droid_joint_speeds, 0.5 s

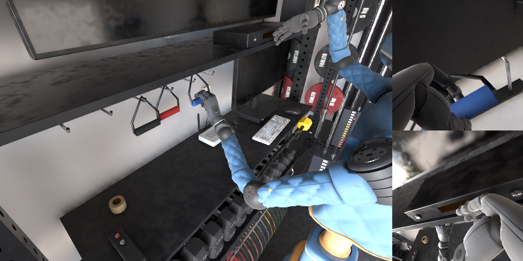R joints 95 45 -32 98 -83 89 -88, 439 -168 594, -6 89 -44, 98 -5 -22, 96, tips 17 -13 122, 29 106 124, 6 107 125, -18 107 121. L joints 46 14 -43 76 -98 -33 127, 702 89 328, 98 -20 -1, -2 -2 -100, 25, tips 17 -22 123, 25 -63 125, 6 -63 124, -14 -63 121. Torso joints 718. Camera 98 757 722, 59 -60 -54, -73 -68 -4

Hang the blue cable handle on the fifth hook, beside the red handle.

[0.00, 0.00, 0.00, 0.01, 0.00, 0.00, 0.01, 0.00, 0.000, 0.000, 0.000, 0.000, 0.000, 0.000, 0.000, 0.000, 0.000, 0.000, 0.000, 0.000, 0.30, -0.11, -0.37, -0.78, -0.46, -0.44, 0.81, 0.90, 0.000, 0.000, 0.000, 0.000, 0.000, 0.000, 0.000, 0.000, 0.000, 0.000, 0.000, 0.000, 0.000]
